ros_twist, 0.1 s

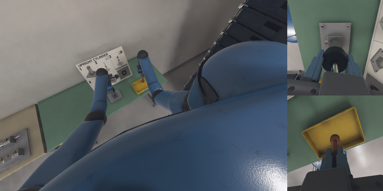R 569 -310 1021, 0 0 -100, -19 -98 0, 11. L 595 -10 986, 0 1 -100, 99 -14 0, 48. Base. Camera 85 -32 1750, 38 -22 -90, -51 -86 0

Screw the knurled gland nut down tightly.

right_twist: {linear: {x: 0.000, y: 0.000, z: 0.000}, angular: {x: 0.00, y: 0.00, z: 0.00}}
right_gripper: {position: 0.000}
left_twist: {linear: {x: -0.001, y: -0.001, z: -0.003}, angular: {x: 0.00, y: 0.00, z: -2.05}}
left_gripper: {position: 0.038}
cmd_vel: {linear: {x: 0.000, y: 0.000}, angular: {z: 0.00}}
